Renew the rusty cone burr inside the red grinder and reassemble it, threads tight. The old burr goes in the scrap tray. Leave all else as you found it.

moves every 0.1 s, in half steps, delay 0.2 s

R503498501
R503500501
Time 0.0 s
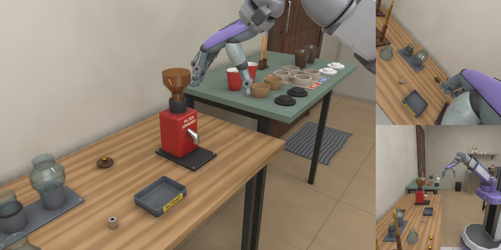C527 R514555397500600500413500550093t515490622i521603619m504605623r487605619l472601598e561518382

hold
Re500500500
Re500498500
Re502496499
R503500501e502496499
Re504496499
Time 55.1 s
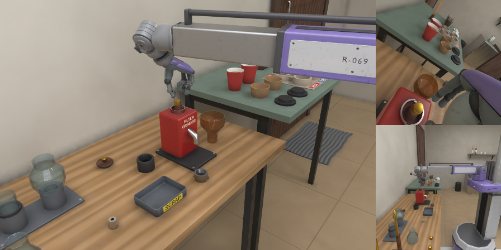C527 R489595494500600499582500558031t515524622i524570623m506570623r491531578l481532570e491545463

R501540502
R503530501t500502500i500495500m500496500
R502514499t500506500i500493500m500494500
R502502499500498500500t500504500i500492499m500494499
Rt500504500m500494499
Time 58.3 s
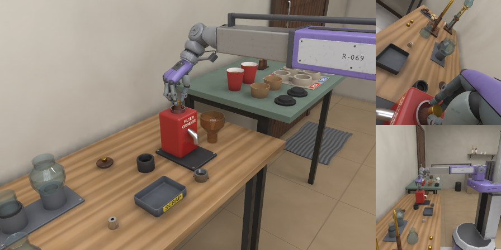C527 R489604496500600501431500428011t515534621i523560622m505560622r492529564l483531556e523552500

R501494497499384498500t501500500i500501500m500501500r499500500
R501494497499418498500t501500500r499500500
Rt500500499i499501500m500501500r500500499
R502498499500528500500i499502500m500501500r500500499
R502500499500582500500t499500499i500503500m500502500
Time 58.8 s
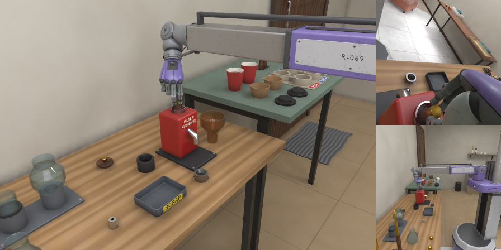C527 R489603496500600500501500400016t516530622i524562622m505562622r491529565l483531557e503552506

R504498499500612500500t499497499i500505500m500505500r500500503l500500502
R504498499500620500500t500496500i500505500m501505500l500499506
R502498499501622502500t500496501r500502509l500500510
R502498499501622502500t500498501m501502500l500500505
R502498499501624502500t500500501r500500505l501500505
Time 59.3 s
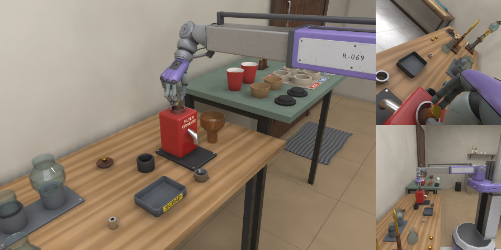C527 R489604496501600500426501433026t515527621i523568622m506567622r492529570l482530562e524552499

R502498499501622502500r500501503l500500504
R502496499503622501500r500501503l500501503
R502496499503620501500l500501503
R501496497503620503500r499501502
R501496497505620502500l500501502
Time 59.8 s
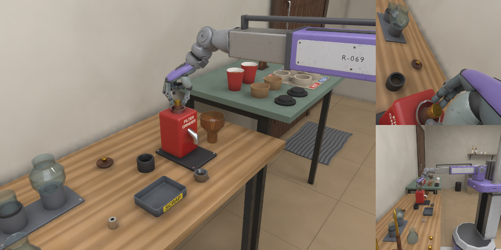C527 R489604496502600498405502531027t515527622i523569622m506568622r492531577l482531568e534552475

R500496500504622501500l500501502
R500496500504622501500
R499496503504622501500
R500496500504622499500
R501496502502620499500
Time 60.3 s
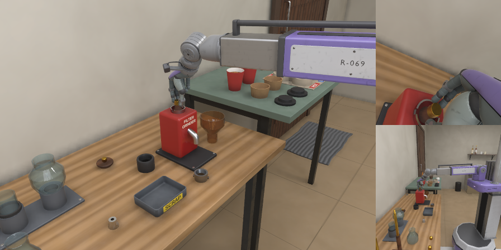C527 R489604496500600499478501598027t515527622i523569622m506568622r491532579l482532570e520552457

R500496500502622499500
R501498502502620499500
R500498500501622497500t500502500i500503501
R501498502499622498500t500505500i500499501m500497501
R501496502499620498500t500505500i500496500m500496500
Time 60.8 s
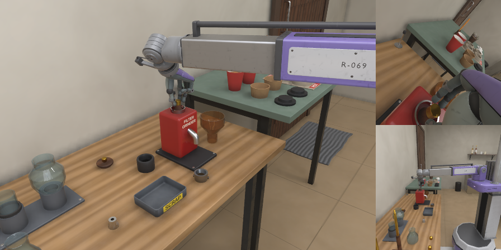C527 R489604496499600500573501569027t515527622i523569623m506568622r491532579l482532570e494552462

R503496501499582498500t500505500i500493500m500495500
R503496501499538498500t501502499i500497499m500499499
R504498501t502510496i500495499m500496498r500499497l501500499
Rt503520491i499490497m500492496r501499496l501499497
Rt504528487i498486496m499488495l502499496
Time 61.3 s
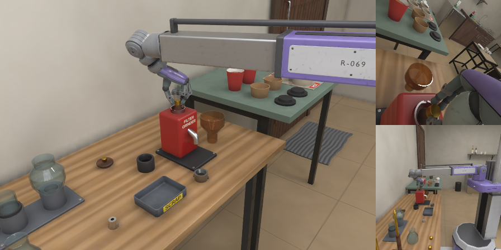C527 R488603496500600500599500517017t515531622i523564623m506563622r491532578l482532570e484552474

R504498501500484500500t503524490i498489497m499492497r500499496l502499496
R504496501500440500500t502521491i499491497m500494498r500499496l502500496
R504496501500402500500t502519492m501496498r500499496l501499496
R504496501503384501500t502518493i499492498r500499496l501499496
R504496501503380501500t502517493i498493498m500496498r500499496l500500497
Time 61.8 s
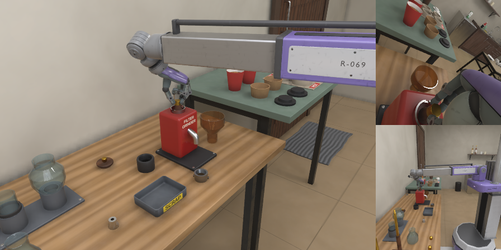C527 R488604496500600499587501550013t515534621i524562622m506560621r492530573l484531563e488552467

R503496503501378502500r500499496l500500498
R503496503501378502500t502516494r500499496l500500498
R503496501503378501500r500499496
R503496501503378501500t502515494m500496499r500500496l500501498
R503496501501378502500
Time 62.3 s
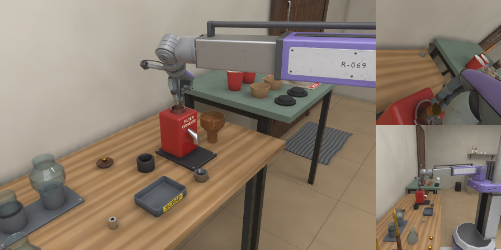C527 R489604496501600499501501600013t515534621i523563622m506561621r492529568l483530558e513552456

R501496502499378504500
R500496500499378504500i499492498r500500497
R500496500501380504500
R500496500501380504500
R500496500499380503500
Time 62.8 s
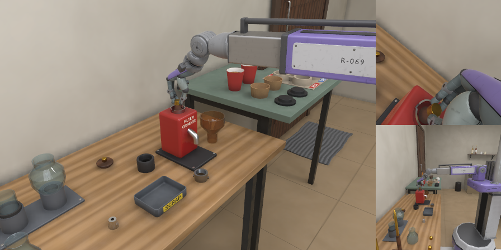C527 R489604496502600500414502552013t515534621i523563622m506562622r492529565l483531557e533552469

R500496500499380503500
R499496498499380503500
R501496497498380501500
R501496497498380501500
R501496497497380499500
